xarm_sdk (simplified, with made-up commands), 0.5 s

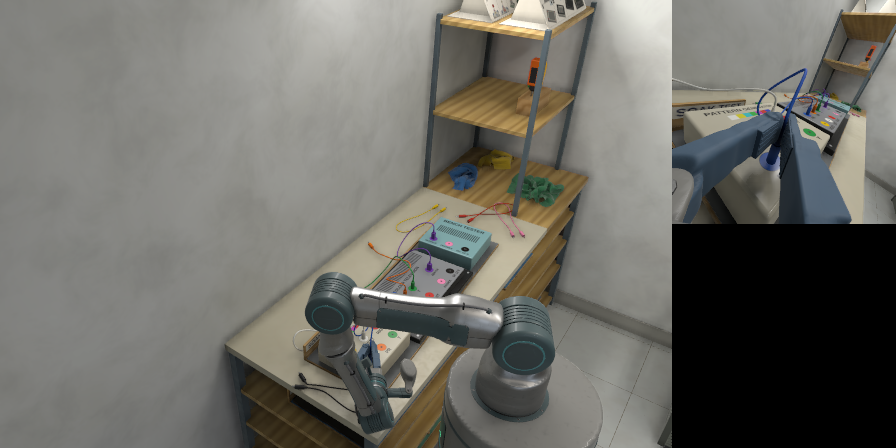R 406 -201 118, 31 -95 -4, -95 -31 1, 3. Base. Camera 125 947 1325, 26 -79 -55, -95 -31 -2
arm.set_servo_cartesian([406.2, -200.6, 118.1, 167.4, -87.8, -59.5])
arm.set_gripper_position(33)
base.move(0.0, 0.0, 0.0)

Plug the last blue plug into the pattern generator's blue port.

arm.set_servo_cartesian([407.6, -202.9, 123.1, 171.9, -86.9, -64.0])
arm.set_gripper_position(0)
base.move(0.1, 0.1, 0.0)
